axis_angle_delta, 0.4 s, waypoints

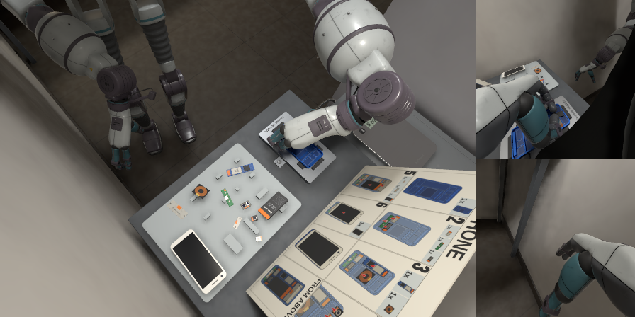R 337 -121 573, 0 1 -100, 82 -57 0, 119, tips 21 -14 152, 30 130 154, 6 130 155. L 593 288 855, -32 -5 -94, -15 99 0, 0, tips 24 -44 132, 28 -71 135, 9 -54 84. Base. Camera 832 25 1482, -33 19 -93, 38 92 5

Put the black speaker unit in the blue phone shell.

right thumb: 0.0 0.0 0.0; index: 0.0 0.0 0.0; middle: 0.0 0.0 0.0
left position: 0.0 0.1 0.6; thumb: 0.1 -0.5 -0.2; index: 0.1 0.5 -0.3; middle: 0.0 -0.1 -0.4
base: 0.0 0.0 0.0
